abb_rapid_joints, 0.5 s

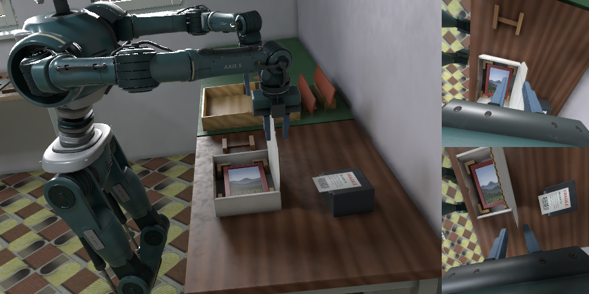R joints 97 29 -106 58 112 -80 -71, 596 -213 256, -3 17 -99, 99 12 -1, 32. L joints 85 20 -81 76 -96 96 -27, 534 83 264, 0 -1 -100, 99 13 0, 30. Torso joints 472. Base. Camera 611 -1213 747, -14 88 -46, 99 10 -12
T_ROB_R: MoveAbsJ [97.1,29.4,-106.3,58.0,111.6,-80.0,-71.4], vmax, fine, tool0;
T_ROB_R: g_MoveTo 31.7;
T_ROB_L: MoveAbsJ [84.9,20.4,-81.0,76.4,-96.3,95.5,-27.5], vmax, fine, tool0;
T_ROB_L: g_MoveTo 30.4;
Set_torso [471.9];
Set_base [0.0,0.0,0.0];

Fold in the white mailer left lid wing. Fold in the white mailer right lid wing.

T_ROB_R: MoveAbsJ [97.0,29.5,-106.3,58.1,111.6,-79.9,-71.4], vmax, fine, tool0;
T_ROB_L: MoveAbsJ [85.6,19.7,-81.1,70.3,-96.7,95.1,-33.0], vmax, fine, tool0;
Set_base [0.2,0.0,0.0];
